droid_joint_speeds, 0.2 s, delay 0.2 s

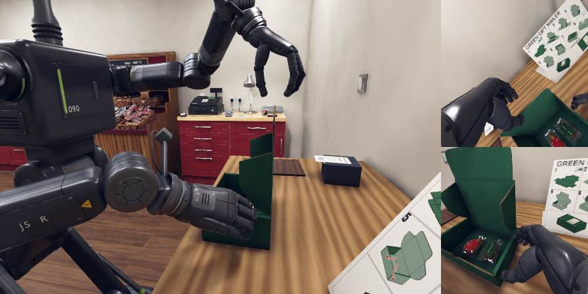R joints 29 48 -36 105 60 -44 44, 499 -158 929, 4 63 -77, 100 4 8, 74, tips 15 3 124, 24 93 125, 4 91 125, -12 92 122, -27 93 108. L joints 93 3 -61 64 54 -88 37, 598 -39 1180, 0 0 -100, -97 26 0, 37, tips 15 -21 125, 21 -73 126, 4 -73 125, -13 -73 122, -28 -75 109. Torso joints 340. Base. Camera 578 -570 1189, -19 95 -25, 98 19 -2

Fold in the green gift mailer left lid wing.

[0.03, 0.02, 0.01, 0.03, 0.01, -0.04, 0.03, 0.27, 0.000, 0.000, 0.000, -0.005, -0.003, -0.001, 0.000, 0.000, 0.000, 0.000, 0.000, 0.000, 0.000, 0.000, 0.000, -0.03, 0.02, -0.01, 0.05, 0.00, 0.01, 0.00, 0.67, 0.001, -0.018, 0.001, 0.000, 0.017, 0.000, 0.000, 0.017, 0.000, -0.002, 0.015, 0.000, 0.000, 0.017, 0.000, 0.000, 0.000, 0.000, 0.00]
